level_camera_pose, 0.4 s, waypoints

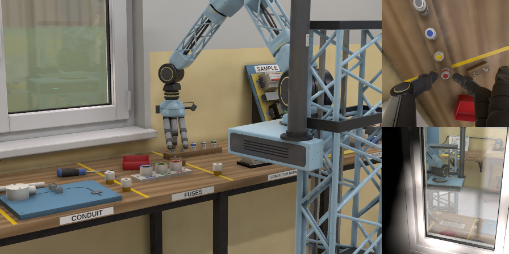R -76 481 2252, 0 100 -1, 21 -1 -98, 35, tips 0 -31 175, 30 121 161, 0 28 177, -30 121 160. Camera 547, 0 18 98, 100 0 0
R481620813500600499521499402035t500500500i500500500m500500500r500500500

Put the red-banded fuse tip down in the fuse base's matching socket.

R481622813500600499521499402023t500506500i500504497m500494500r500504497
